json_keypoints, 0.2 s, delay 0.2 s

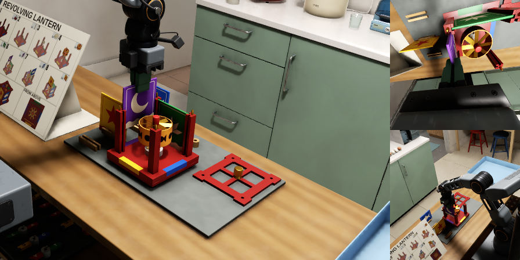R 526 -15 205, 0 0 -100, 1 -100 0, 3. Base. Camera -194 -771 661, 69 55 -47, 66 -74 10
{"arm": {"points": [525.6, -14.8, 324.9, 526.1, -3.5, 204.8, 526.2, -26.7, 204.9]}, "base": [0.0, 0.0, 0.000]}

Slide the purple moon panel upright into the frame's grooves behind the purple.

{"arm": {"points": [523.8, -15.4, 274.4, 524.9, 2.5, 154.4, 525.1, -32.7, 154.3]}}
